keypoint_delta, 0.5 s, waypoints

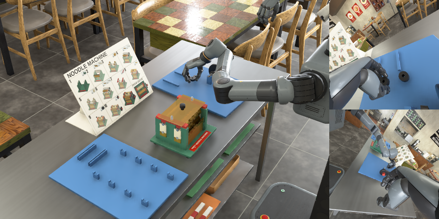R 534 894 2004, 1 100 1, -82 1 -57, 31, tips 17 23 123, 26 70 125, 6 70 125, -15 70 121. L 144 1121 1811, 0 100 0, 98 -1 -22, 20, tips 15 -30 123, 25 -66 124, 6 -67 124, -14 -62 121. Base. Camera 1172, 0 59 81, 100 0 0

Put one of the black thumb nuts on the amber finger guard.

R500500500t500500500i500500500m500500500r500500500 L499417500486499504515499497t504481494i499513496m500507498r500500500 B500500500
